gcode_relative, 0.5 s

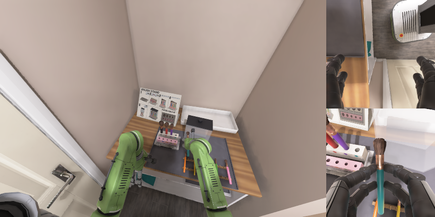R 569 -141 954, 65 4 -76, 4 -100 -1, 9, tips 19 -13 146, 18 12 146, -18 11 146, -18 -13 146. L 365 131 987, 3 -5 -100, -98 20 -4, 126, tips 18 74 147, 18 -74 147, -18 -74 147, -18 74 147. Base. Camera 117 5 1602, 78 5 -62, 6 -100 0

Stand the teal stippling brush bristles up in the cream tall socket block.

T1 G91 G1 X31.3 Y40.8 Z24.0 A2.9 B-19.1 C7.7 S0.0
